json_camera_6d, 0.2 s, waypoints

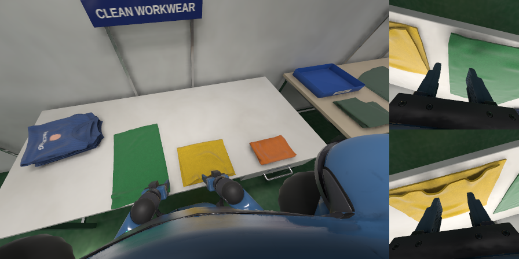R 74 237 691, -26 8 96, -96 13 -27, 49. L -161 269 668, 3 2 100, -97 23 2, 49. Base. Head -12 55. Camera 1597, 0 -57 -82
{"right": {"position": [0.074, 0.237, 0.691], "rotation": [0.142, 0.989, -0.042, -0.955, 0.125, -0.268], "gripper": 0.049}, "left": {"position": [-0.161, 0.269, 0.668], "rotation": [0.225, 0.974, -0.023, -0.974, 0.226, 0.021], "gripper": 0.049}, "base": [0.000, 0.000, 0.000], "head": [-0.211, 0.961]}

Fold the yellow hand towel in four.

{"right": {"position": [0.074, 0.228, 0.702], "rotation": [0.174, 0.972, -0.155, -0.964, 0.136, -0.229], "gripper": 0.049}, "left": {"position": [-0.124, 0.211, 0.706], "rotation": [0.225, 0.971, -0.083, -0.974, 0.227, 0.007], "gripper": 0.049}, "base": [0.000, 0.000, 0.000], "head": [-0.211, 0.960]}
